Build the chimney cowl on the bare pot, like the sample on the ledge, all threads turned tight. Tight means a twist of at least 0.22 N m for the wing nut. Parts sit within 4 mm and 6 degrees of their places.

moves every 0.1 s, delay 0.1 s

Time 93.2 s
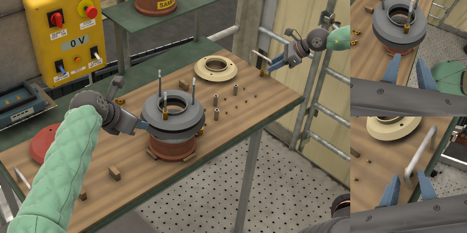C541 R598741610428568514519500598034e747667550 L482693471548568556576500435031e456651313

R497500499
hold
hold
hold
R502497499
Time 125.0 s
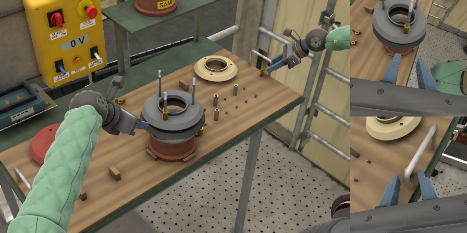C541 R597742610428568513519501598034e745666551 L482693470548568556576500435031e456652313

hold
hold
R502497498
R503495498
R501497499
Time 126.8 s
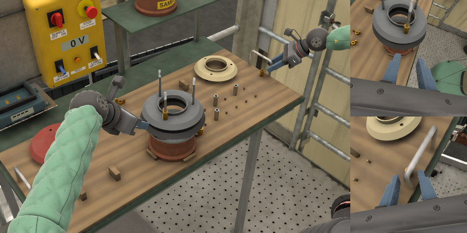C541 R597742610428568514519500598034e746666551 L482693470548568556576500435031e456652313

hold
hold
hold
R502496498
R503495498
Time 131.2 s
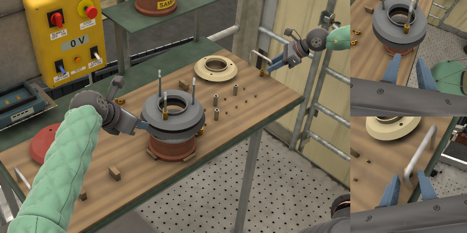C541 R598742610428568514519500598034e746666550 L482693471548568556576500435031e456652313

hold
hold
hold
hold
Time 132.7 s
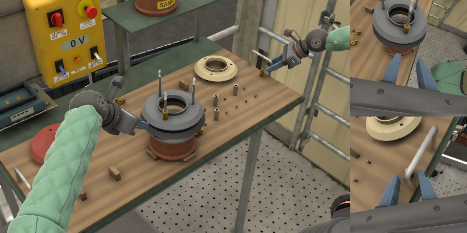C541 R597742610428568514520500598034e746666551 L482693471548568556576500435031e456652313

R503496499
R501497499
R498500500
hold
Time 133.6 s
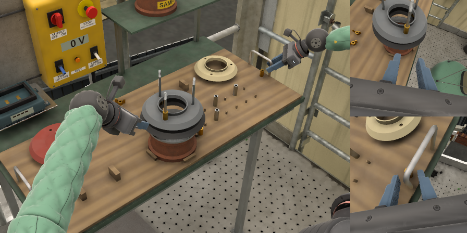C541 R597742610428568514520500598034e746667551 L482693470548568556576500435031e456652313

R503496498
R501497498
R498500499e492496505
R497500499
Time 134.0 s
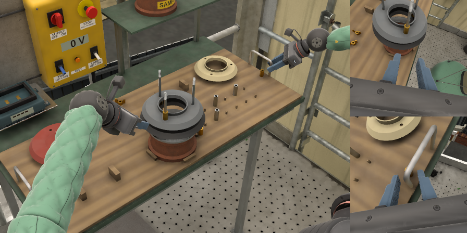C541 R597742610428568514520500598034e747667550 L482693470548568556576500435031e456652313

hold
hold
hold
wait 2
R502497499
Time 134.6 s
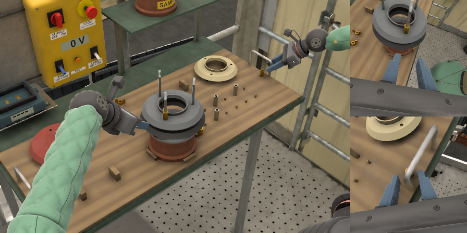C541 R597742610428568514520500598034e746666551 L482693470548568556576500435031e456651313

R503496499
R501498499
R499500499
R498500499
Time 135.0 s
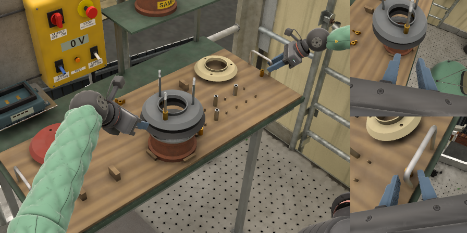C541 R597741610428568514520500598034e746666550 L482693471548568556576500435031e456651313

hold
R500499499
hold
R501498499
R502496499
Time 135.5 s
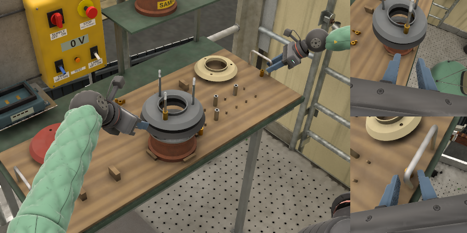C541 R597742610428568514520500598034e746666551 L482693471548568556576500435031e456651313

R503495499
R501498499
R498501499
hold
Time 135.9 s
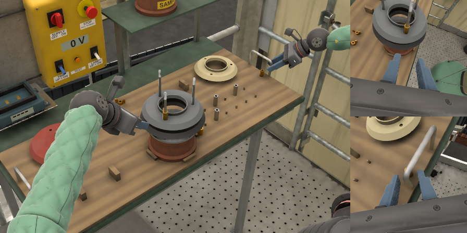C541 R598742610428568514520500598034e746666550 L482693470548568556576500435031e456651313

hold
hold
hold
hold
R502496499
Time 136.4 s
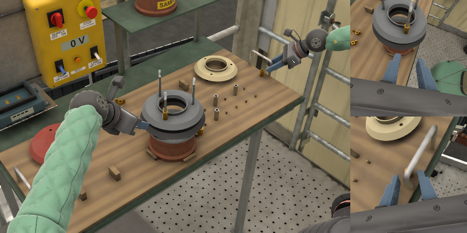C541 R597742610428568514520500598034e746666551 L482693470548568556576500435031e456651313

R503495500
R501497500500499499500
R498501499
hold
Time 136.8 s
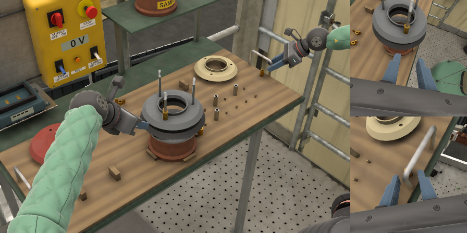C541 R597742610428568514519500598034e746666550 L482693470548568556576500435031e456651313

hold
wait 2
R500498499
hold
R502497499
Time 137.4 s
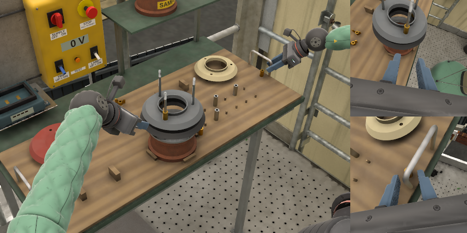C541 R597742610428569514519500598034e746666551 L482693470548568556576500435031e456651313

R503495498
R501497499
R498500499
hold
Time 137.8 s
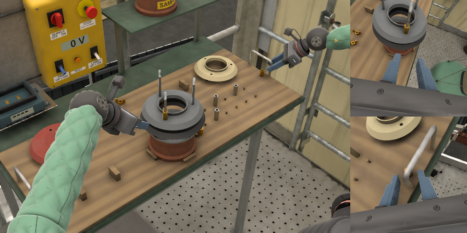C541 R597742610428569514519500598034e746666551 L482693470548568556576500435031e456651313

R499499499
hold
hold
R502497498501501501500
R503496498
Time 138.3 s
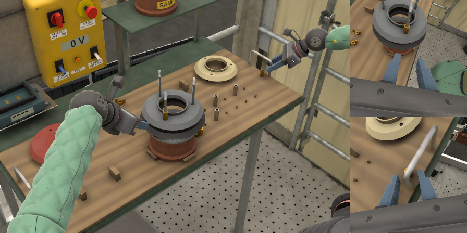C541 R597742610428569514519500598034e746666551 L482693471548568556576500435031e456651313

R501497498500500500500
R498500499
hold
hold
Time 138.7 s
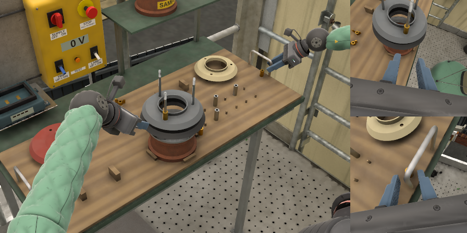C541 R597742610428568514519500598034e746666551 L482693470548568556576500435031e456651313

hold
hold
hold
R502497498
R503496498
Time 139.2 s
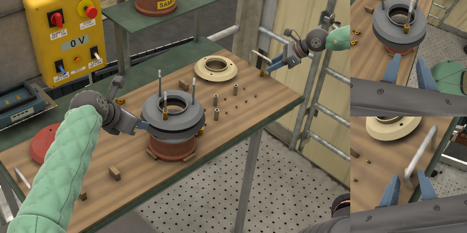C541 R597742610428568514519500598034e746666551 L482693470548568556576500435031e456651313

R501497499
R498500499
R497501499
hold
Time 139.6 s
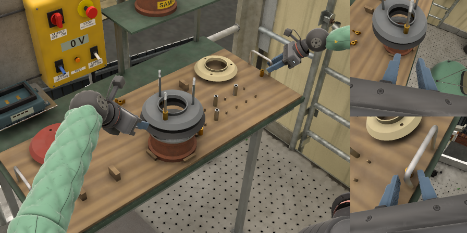C541 R597742610428568514519500598034e746666551 L482693470548568556576500435031e456651313

hold
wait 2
R502496499
R503495499
R501498499
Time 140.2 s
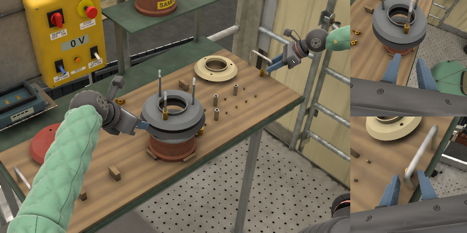C541 R597742610428568514519500598034e746666551 L482693470548568556576500435031e456651313

R498500499
R498500499
hold
hold
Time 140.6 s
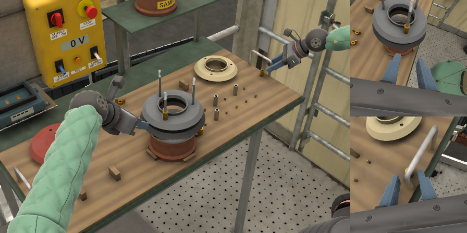C541 R597742610428568514519500598034e746666551 L482693471548568556576500435031e456651313

hold
hold
R502497499
R503496499
R501498499
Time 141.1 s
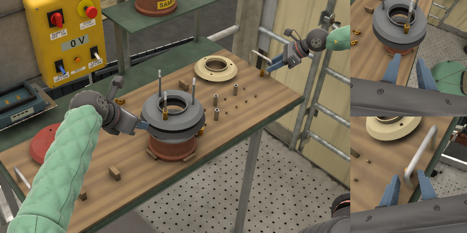C541 R597742610428568514519500598034e746666551 L482693471548568556576500435031e456651313

R498500499
hold
R499499499
hold
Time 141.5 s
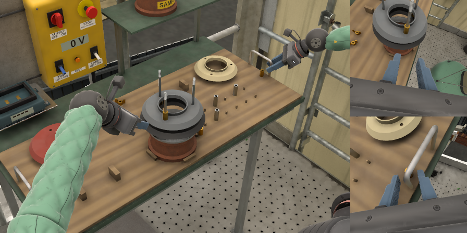C541 R597742610428568514519500598034e746666551 L482693471548568556576500435031e456651313

hold
R502497499
R503496499
R501497500
R498500500
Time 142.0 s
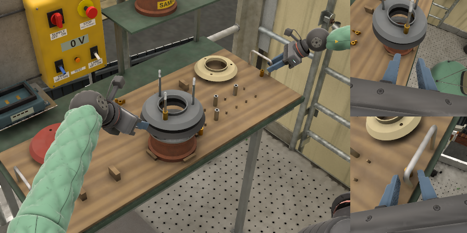C541 R598742610428568514519500598034e747666550 L482693470548568556576500435031e456651313

hold
hold
hold
hold
hold
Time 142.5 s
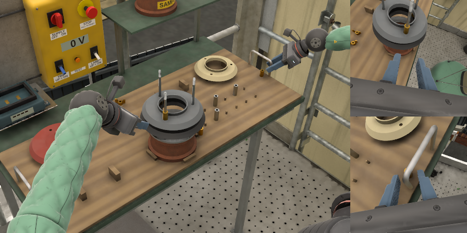C541 R597742610428568514519500598034e746666551 L482693470548568556576500435031e456651313

R502497498
R503496497
R501497498
R498500499
hold
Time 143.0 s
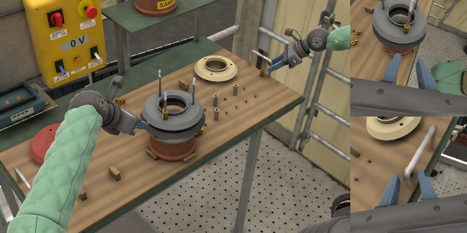C541 R598742610428568514519500598034e747667550 L482693470548568556576500435031e456651313

R499499499
R500498499
hold
hold
R502497499
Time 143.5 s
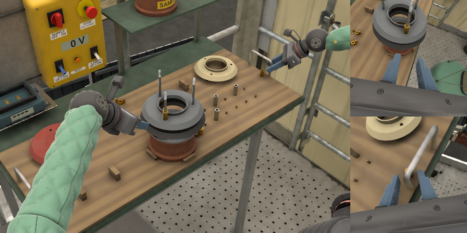C541 R597742610428568514519500598034e746666551 L482693471548568556576500435031e456651313

R503496499
R501497499e495497503
R498500499e492497505
Re492499505
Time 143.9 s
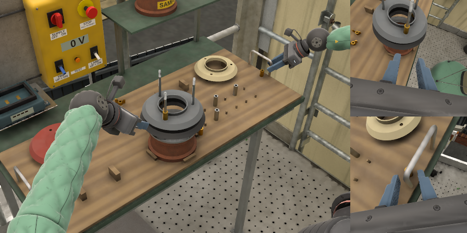C541 R597742610428568514519500598034e746666550 L482693470548568556576500435031e456651313

hold
hold
hold
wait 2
R502497499
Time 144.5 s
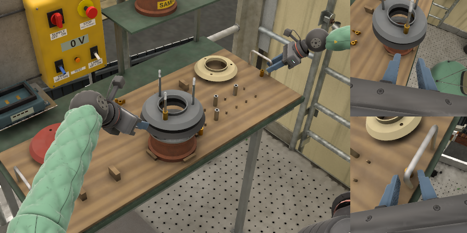C541 R597742610428568514519500598034e746666551 L482693470548568556576500435031e456651313

R503495499
R501497499
R498500499
hold
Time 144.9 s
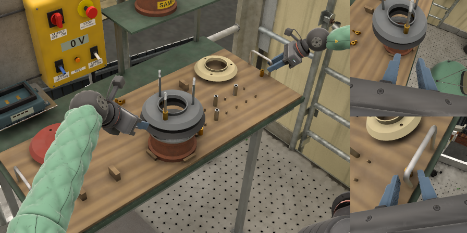C541 R597742610428568514519500598034e746666550 L482693470548568556576500435031e456651313

hold
R500499499
hold
R500498499
R502496499
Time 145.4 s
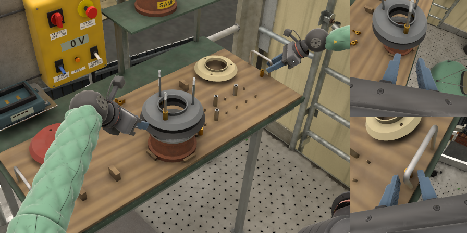C541 R597742610428568514519500598034e746666551 L482693470548568556576500435031e456651313

R503495498
R501498498
R498500499
hold
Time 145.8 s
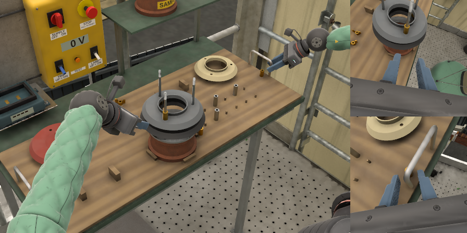C541 R597742610428568514519500598034e747666550 L482693470548568556576500435031e456651313

hold
R500499499
hold
R501498499
R502497499
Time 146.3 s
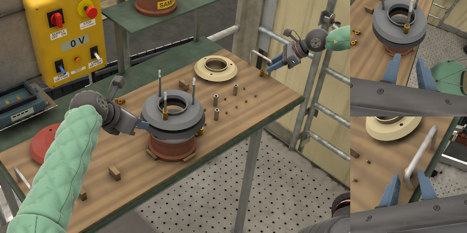C541 R597742610428568514519500598034e746666551 L482693470548568556576500435031e456651313

R503496498
R501497498
R498500499
hold
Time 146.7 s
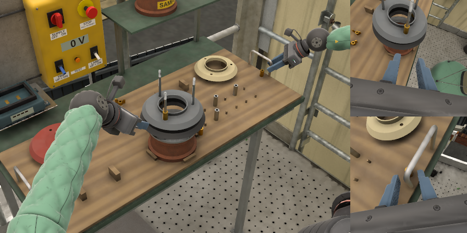C541 R597742610428568514519500598034e747666550 L482693470548568556576500435031e456651313

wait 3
R500498499
hold
R502497499
R503496498
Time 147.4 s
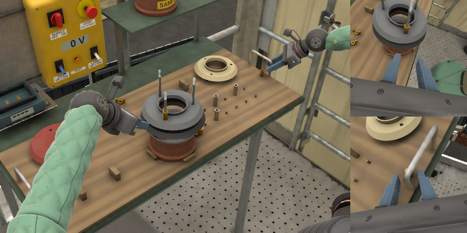C541 R597742610428568514519500598034e746666551 L482693470548568556576500435031e456651313

R501497499
R498500499
hold
hold
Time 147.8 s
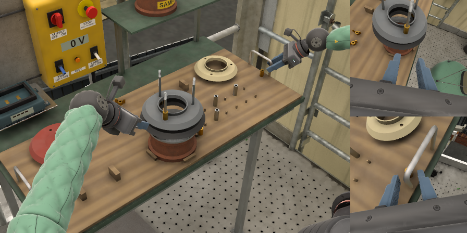C541 R597742610428568514519500598034e746666551 L482693470548568556576500435031e456651313

hold
hold
hold
R502497499
R503496499
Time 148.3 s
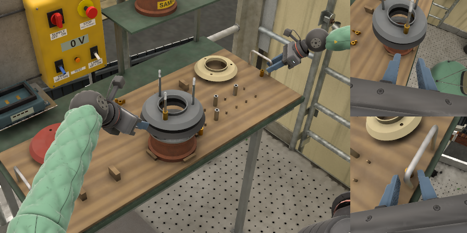C541 R597742610428568514519500598034e746666551 L482693470548568556576500435031e456651313

R501497499
R498500499
hold
hold
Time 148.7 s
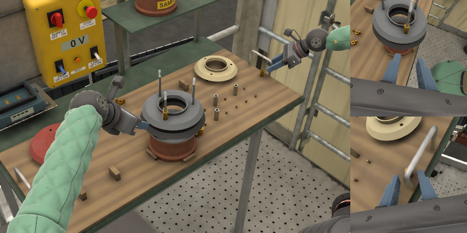C541 R597742610428568514519500598034e746666551 L482693470548568556576500435031e456651313

hold
R500498499
hold
R502497499
R503496499
R501497500
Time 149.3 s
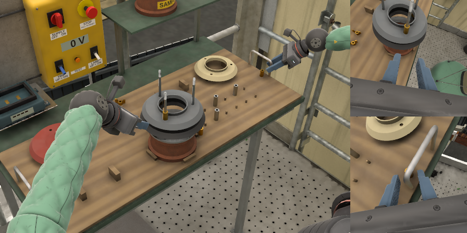C541 R597742610428568514519500598034e746666551 L482693471548568556576500435031e456651313

R498500500
hold
hold
hold
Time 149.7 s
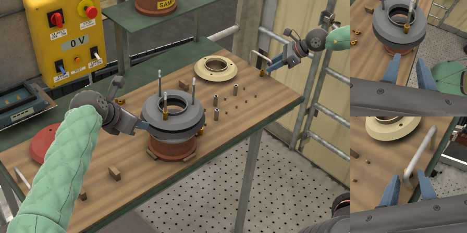C541 R597742610428568514519500598034e746666551 L482693471548568556576500435031e456651313

hold
hold
R502497498
R503496497
R501497498
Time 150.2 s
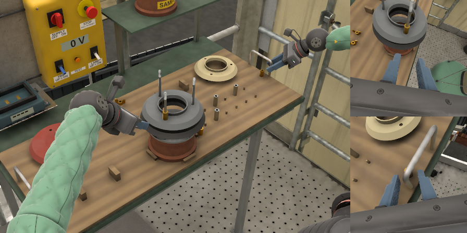C541 R597742610428568514519500598034e746666551 L482693471548568556576500435031e456651313

R498500499e491495505
Re489495506
hold
R500498499
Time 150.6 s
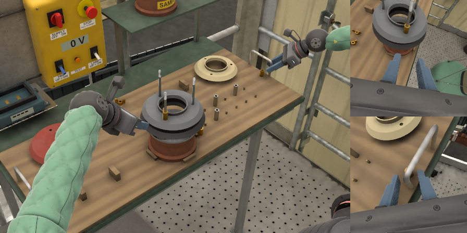C541 R597742610428568514519500598034e746665551 L482693471548568556576500435031e456651313

hold
R500498499
R502496499
R503496499
R501498499
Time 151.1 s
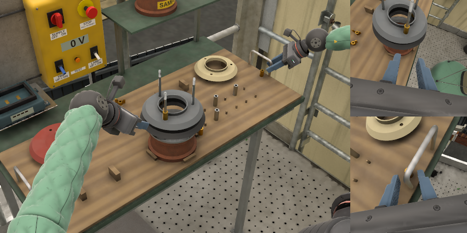C541 R597742610428568514519500598034e746665551 L482693471548568556576500435031e456651313

R498500499
hold
hold
hold
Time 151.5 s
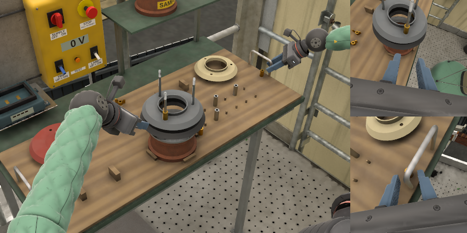C541 R597742610428568514519500598034e746665551 L482693471548568556576500435031e456651313

hold
hold
R502497499
R503496499
R501498500
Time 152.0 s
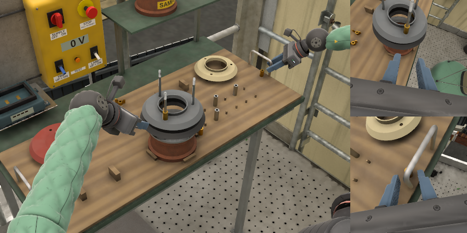C541 R597742610428568514519500598034e746665551 L482693471548568556576500435031e456651313

R498500500
hold
R499499499
hold
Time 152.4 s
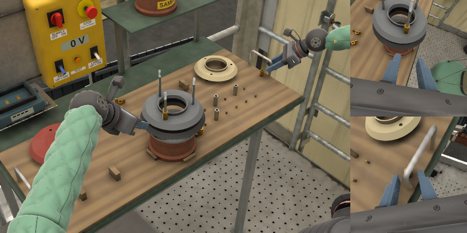C541 R597742611428568514519500598034e745665551 L482693471548568556576500435031e456651313

hold
R502496498
R503495497
R501497498
R498500499
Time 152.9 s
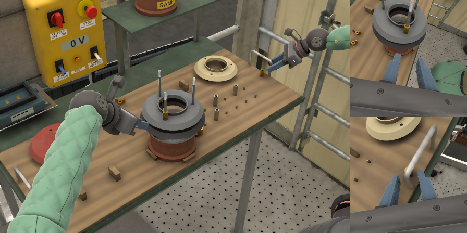C541 R598741610428568514519500598034e746665550 L482693470548568556576500435031e456651313

R498501499
hold
hold
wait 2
R502496499
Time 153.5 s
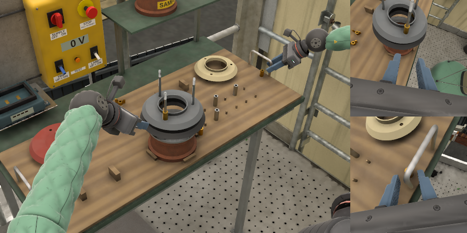C541 R597742610428568514519500598034e746665551 L482693470548568556576500435031e456651313

R503495499
R501498499
R498501499
hold
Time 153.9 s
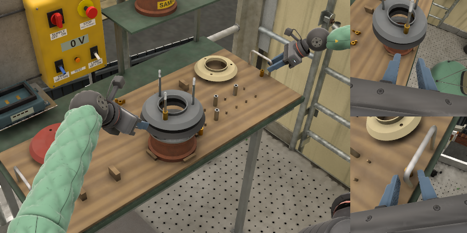C541 R597742610428568514519500598034e746666550 L482693470548568556576500435031e456651313

R499499499
hold
hold
R502496499
R503495498
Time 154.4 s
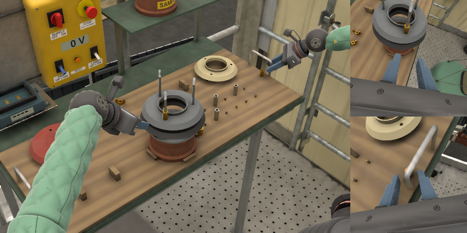C541 R597742610428568514519500598034e746666551 L482693471548568556576500435031e456651313

R501497499
R498500499
hold
hold
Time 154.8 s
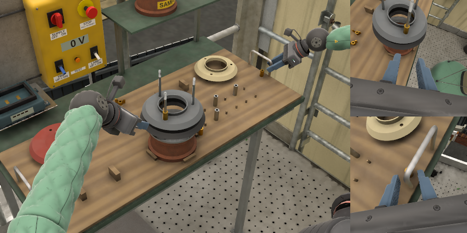C541 R597742610428568514519500598034e746666551 L482693470548568556576500435031e456651313

hold
R500498499
hold
R502497499
R503496499
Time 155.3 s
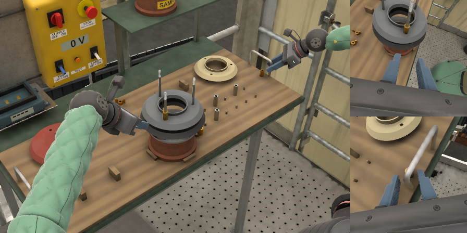C541 R597742610428568514519500598034e746666551 L482693470548568556576500435031e456651313

R501497499
R498500499
hold
hold
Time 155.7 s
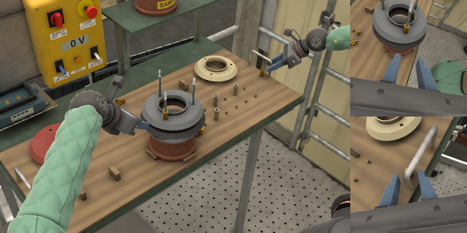C541 R597742610428568514519500598034e746666551 L482693470548568556576500435031e456651313

hold
hold
R502497499
R503496499
R501497500
